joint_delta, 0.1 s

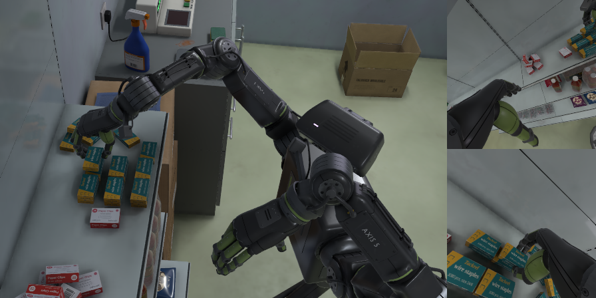R joints 137 26 -116 75 95 -77 60, 587 -171 1301, 8 -1 -100, 96 -26 8, 33, tips 15 22 124, 24 70 125, 6 69 125, -10 42 56, -22 42 51. L joints 0 138 55 82 125 -100 31, 328 275 1469, 0 0 -100, -100 0 0, 96, tips 15 12 123, 21 -106 124, 4 -106 125, -13 -107 122, -28 -104 102. Torso joints 460. Base. Camera 559 797 2302, -21 -67 -72, -97 22 8

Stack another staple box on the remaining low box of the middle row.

R498506501511497508505485t501510498i500495499m499495498r500500500l501499500
